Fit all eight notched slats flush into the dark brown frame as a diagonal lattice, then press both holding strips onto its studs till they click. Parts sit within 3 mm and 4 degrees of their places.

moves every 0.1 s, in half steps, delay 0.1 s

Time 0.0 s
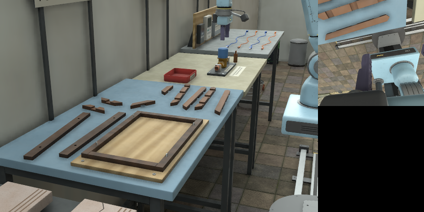C519 R566575665500600500538500593072e644501666

hold
B500503500
B500509500
B500518500
B500528500
B500537500
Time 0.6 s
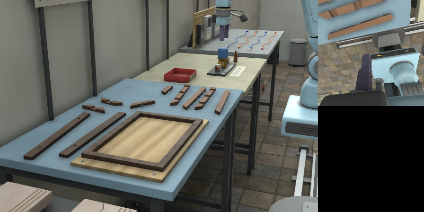C519 R563575659500600500538500593072e641501659

B500544500
B499550500
B499555501
B500560501
B500563500
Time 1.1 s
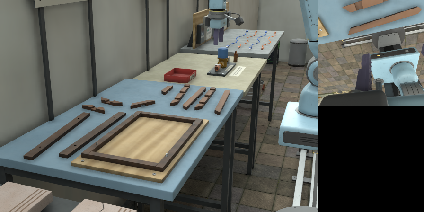C519 R552575632500600500537500593072e631501632

B500565500
B500566500
B499566500
B499564500
B500560501
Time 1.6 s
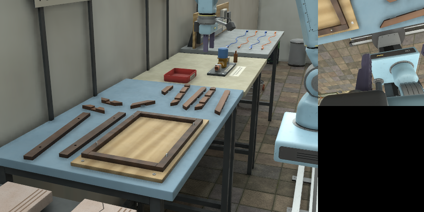C519 R539575598500600500538500593072e617501599

B500556501
B500551500
B500545500
B500537500
B500529500
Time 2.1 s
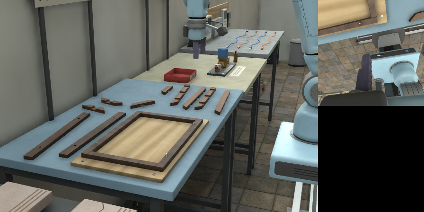C519 R529575573500600500537500593072e607501574

B500520500
B500510500
hold
hold
hold
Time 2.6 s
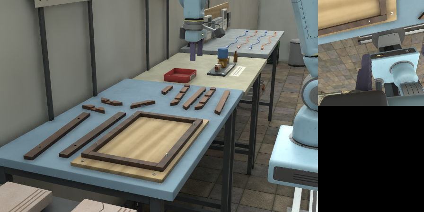C519 R527575568500600500537500593072e605501569

hold
hold
R507506526500486500463
R517514556500468500500
R526524581500454500500
R531530597500442500500
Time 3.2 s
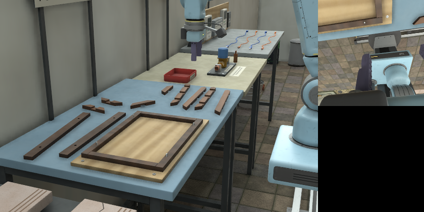C519 R529577576500600500522500598059e606501571

R534534609500438500500
R535536613500436500500
R537540614500434500500
R536542612500434500500
R536546612502434499500
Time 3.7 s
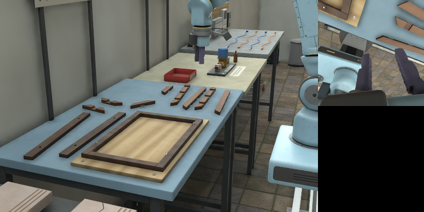C519 R539587607500600499463501593035e606502581

R533552612502434499500
R534558609500436500500
R534564604500438500500
R530572595501444502500
R525576579501452502500
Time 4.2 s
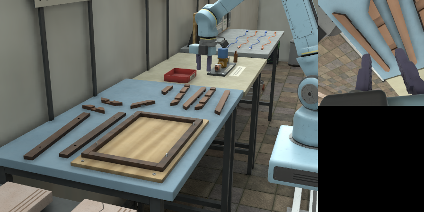C519 R548603637501600500417501555035e603509600

R519576559500466500500
R511566536500480500500
R506550517500490500500
R502534506500496500500
R501516502
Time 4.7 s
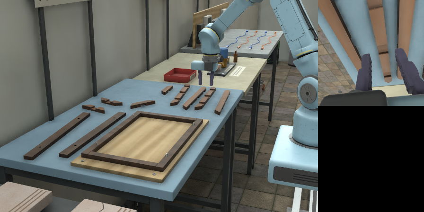C519 R551620648501600499406501534035e599516612

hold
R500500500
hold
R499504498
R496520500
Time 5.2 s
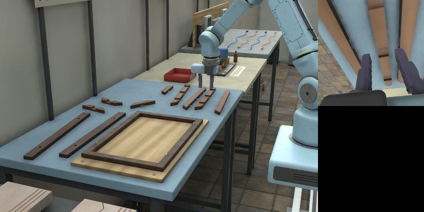C519 R551622649500600500406501534035e599517612

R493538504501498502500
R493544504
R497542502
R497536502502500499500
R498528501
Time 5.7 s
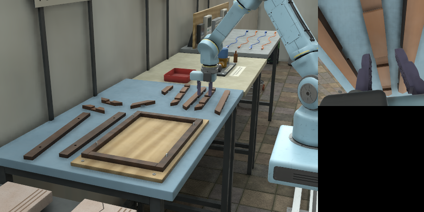C519 R550632649500600500406500533035e594522617

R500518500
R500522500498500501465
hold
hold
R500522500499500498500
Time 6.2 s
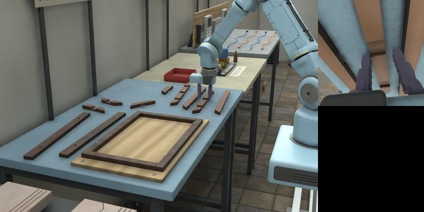C519 R550633649499600501406499533023e594522617

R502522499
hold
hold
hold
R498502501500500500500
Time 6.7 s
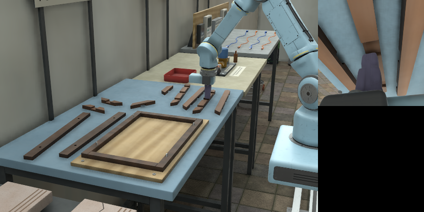C519 R549633650499600502406499533000e594522617

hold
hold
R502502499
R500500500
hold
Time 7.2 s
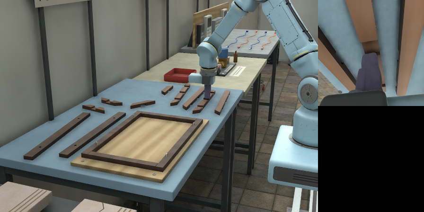C519 R549633650499600502406498533000e594522617

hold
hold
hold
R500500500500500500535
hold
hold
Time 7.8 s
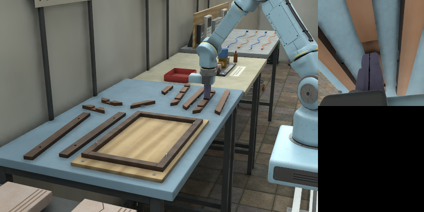C519 R549633650499600502406499533010e594522617

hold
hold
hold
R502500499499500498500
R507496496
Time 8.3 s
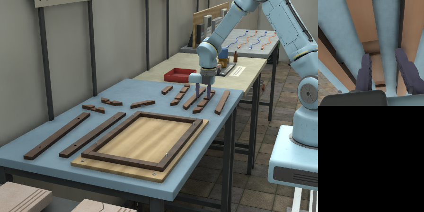C519 R549633650500600501406499533035e594522617

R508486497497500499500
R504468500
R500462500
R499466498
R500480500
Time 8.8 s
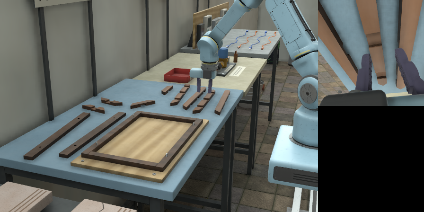C519 R550625649500600500406500533035e598518614

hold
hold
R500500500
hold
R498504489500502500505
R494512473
